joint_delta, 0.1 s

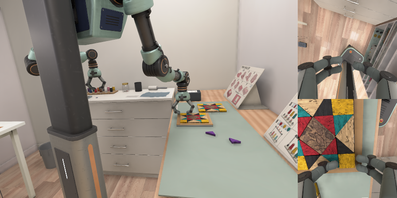R joints 19 -3 60 -3 -79 -111, 505 -212 29, 0 0 -100, -38 92 0, 38, tips 0 -29 130, 12 27 131, -12 27 131. L joints -24 39 134 36 -101 152, 288 316 211, 1 0 -100, 58 -81 1, 22, tips 0 20 130, 12 -19 131, -12 -19 130. Torso joints 919. Base. Camera -446 -623 390, 80 56 -24, 56 -83 -8

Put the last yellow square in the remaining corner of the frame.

R496500517500487499501t500500500i500500500m500500500 L500500500500500500501i500500500m500500500 B500500500
